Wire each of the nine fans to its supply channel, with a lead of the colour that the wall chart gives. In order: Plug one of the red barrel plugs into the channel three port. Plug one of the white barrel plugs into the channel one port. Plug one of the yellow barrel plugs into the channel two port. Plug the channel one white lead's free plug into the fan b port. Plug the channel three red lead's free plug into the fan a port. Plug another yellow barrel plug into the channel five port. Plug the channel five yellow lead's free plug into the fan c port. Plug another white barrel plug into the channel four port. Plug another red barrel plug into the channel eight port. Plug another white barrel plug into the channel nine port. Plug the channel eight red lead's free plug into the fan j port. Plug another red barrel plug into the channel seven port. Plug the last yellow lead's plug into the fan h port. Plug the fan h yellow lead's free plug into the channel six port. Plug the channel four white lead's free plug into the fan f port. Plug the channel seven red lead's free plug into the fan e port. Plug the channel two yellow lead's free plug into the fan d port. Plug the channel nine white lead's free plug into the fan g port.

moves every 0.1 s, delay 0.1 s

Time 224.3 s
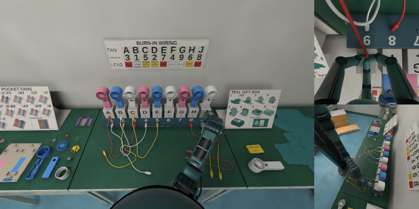C545 R576653375498549587413457522001t500488651i511506650m501499643e526639278 E500546

Rt500522486i473484479m513493489
Rt500519489i477486483m509495493
Rt500514492i482489488m507496495
Rt500505498i493496497m503499499
R501501501t500500499i500500499m499500500
Rt500499500i501500500
R500500501t500499500m498501500
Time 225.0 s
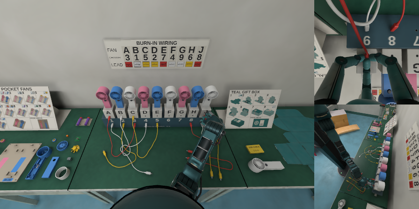C545 R576653375498549587413457522003t500486651i513507651m501500644e526639278 E500546

R500498498t500498500i501501500m497502500
R500496494t500495500i504502500m492505503
R500490487t500493500i506504500m487507505
R500485484t500495501i506503501m487508507
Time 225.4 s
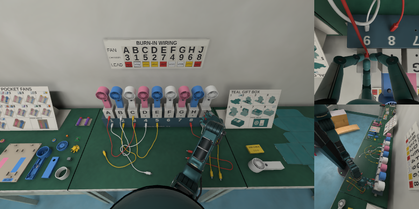C545 R576653373498549587413457522009t500483651i515509651m497502644e525639277 E500546

R500488489i503502501m489506505
Rt500499501m493504504
hold
Rm497501501
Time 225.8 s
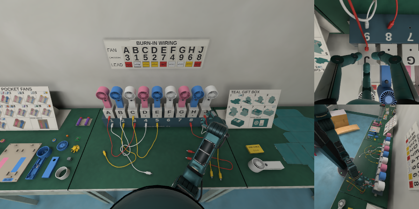C545 R576648369498549587413457522027t500478652i520511652m483510651e525640275 E500546

R500500499500499500500
R498501492498495498500
R496503484495490497500
R492507478492483496500
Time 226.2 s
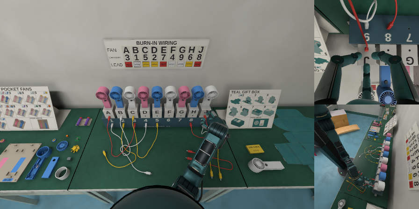C545 R576649368496550586412458520029t500477652i520511652m481511652e526640274 E500546

R489511474491478494500
R486515473490476494500
R484518473490475494500
R483519474490474494500
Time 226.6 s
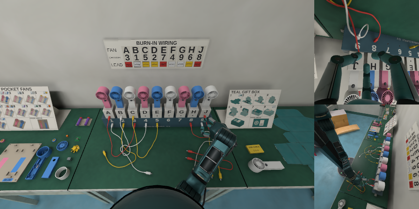C545 R571653357476562575406466498029t500477652i520511652m480511652e527641271 E500546

R483520474490473494500
R483521475490473494500
R483521475490474494500
R483520476491474494500
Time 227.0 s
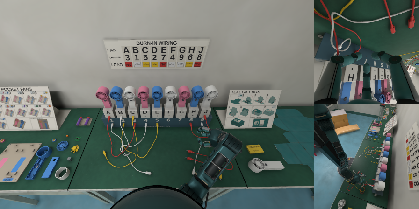C545 R563662345458574552410472466029t500477652i520511652m480511652e528642268 E500546

R485519477492475495500
R488515481493480496500
R491511486495485497500
R495506492
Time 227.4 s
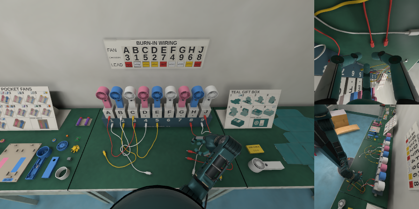C545 R556670335450582526424473441029t500477652i520511652m480511652e527642267 E500546

R498502497499497500500
R500500500
R500500501500500500500
R500501501
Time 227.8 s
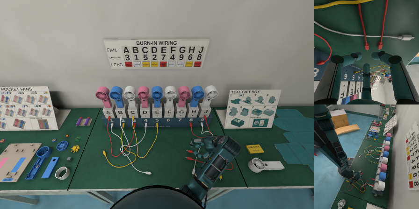C545 R555672333449584520429472436029t500477652i520511652m480511652e527642267 E500546

R497506501502498504500
R494512502504496509500
R494516503505494513500
R495518503505494514500
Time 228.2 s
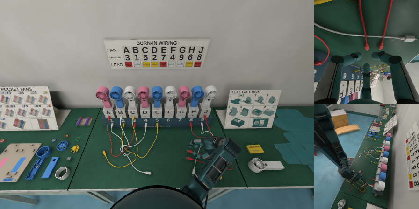C545 R554675333443580521433470433029t500477652i520511652m480511652e527642267 E500546

R496518501503496510500
R497517500502498504500
R499512500
R499508500500500500500
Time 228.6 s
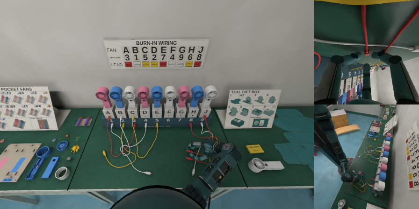C545 R551682334431570520442464427029t500477652i520511652m480511652e530641267 E500546

hold
Rt500498501
Rt500503501i497498501m504498500
hold
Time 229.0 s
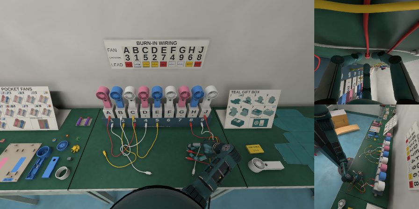C545 R552683335431569521442465426027t500479652i519511652m480511652e530641268 E500546

Rt500504500i497498500m504498500
Rt500499500i499500500m501500500
Rt500511495i486492492m515492492
Rt500521489i473484482m527484481
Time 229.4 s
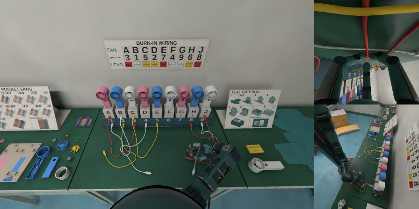C545 R552683334431569521442464427018t500484652i515509652m484509652e530641267 E500546

Rt500523486i471483478m528484478
Rt500516491i478487485m512493492
R500498500i480488486m509495495
R500493500t500519489i476486482m511494493
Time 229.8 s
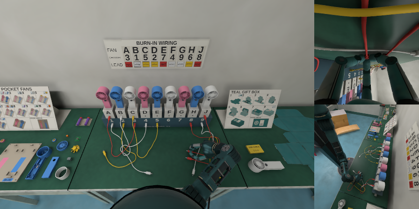C545 R551683334431569521442464427003t500487650i512507650m498501644e530641267 E500546

R500485500t500518489i477486483m510494493
R500478500i478486484m509495494
R500480500i478486484
R500490500
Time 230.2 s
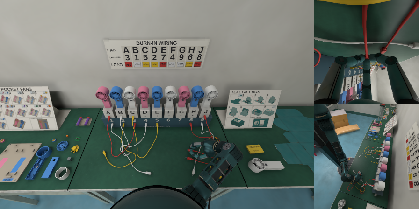C545 R551678334431570520442464427002t500488650i512507650m498501645e530641267 E500546

Ri478486483
Ri478485483
Ri478485483
Ri478485483
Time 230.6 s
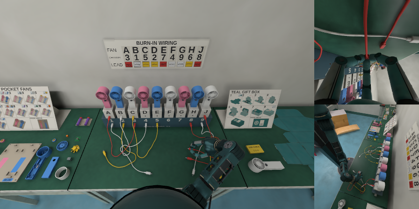C545 R551675334431570520442464427002t500488650i512507650m498501645e531641268 E500546

Ri478485483
R500499501500501500500i478485484m508495495
R499496503501506501500i478484484
R497493506501512501500t501518489i478484483
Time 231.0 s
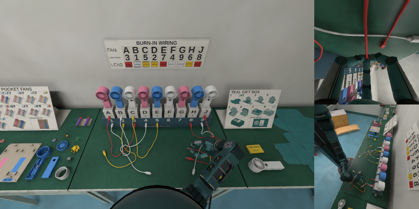C545 R551675334431569522441464428002t500488650i512507650m498501645e531641268 E500546

R493492511502519502500t501518489i478484483
R490492517502524502500t501518489i479484483
R488493521503527503500t501518489i479484483m507496495
R487495523504528503500t501518489i479483483
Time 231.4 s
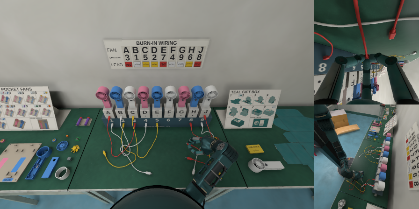C545 R548672341439567543423464447002t500488650i512507650m498501645e524644264 E500546

R487497524504528503500t501518489i479483483
R487497524504528503500t501518489i479483483
R488498522505527503500t501518489i479483483
R488499520506525503500t501518489i479483482
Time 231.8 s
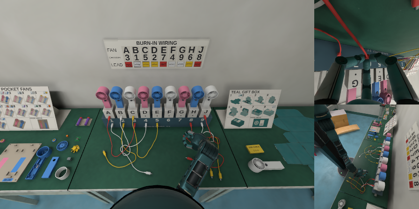C545 R544670351460561568409463480002t500488650i512507650m498501645e514648259 E500546

R490500519507523503500t501518489i479482483
R491502518507522503500t501518489i479482483
R493505516507521503500t501518489i479482482m506496496
R494506513507519503500t501519489i479482482
